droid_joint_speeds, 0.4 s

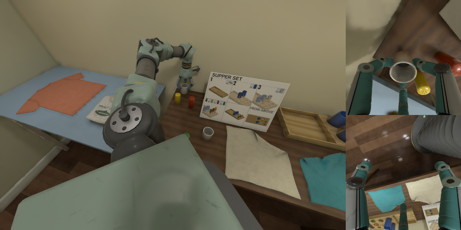R joints 96 49 -72 123 -124 135 116, 392 -223 278, 0 0 -100, 0 100 0, 142, tips 0 -82 147, 71 41 147, -71 41 147. L joints 99 73 -120 58 -101 87 -106, 425 670 87, 0 0 -100, 45 -89 0, 48, tips 0 31 146, 28 -17 146, -29 -17 146. Torso joints 367. Base. Head 65 50. Camera 58 72 597, 27 59 -77, 91 -42 0

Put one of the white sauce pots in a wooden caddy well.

[0.00, 0.00, 0.00, 0.00, 0.00, 0.00, 0.00, 0.00, 0.000, 0.000, 0.000, 0.000, 0.000, 0.000, 0.000, 0.000, 0.000, 0.57, 0.32, -0.02, 0.69, -0.57, 0.55, 0.29, 0.76, 0.000, 0.000, 0.000, 0.002, 0.003, 0.001, -0.001, 0.003, -0.001, 0.000, 0.000, 0.000, 0.000, 0.00, 0.00]
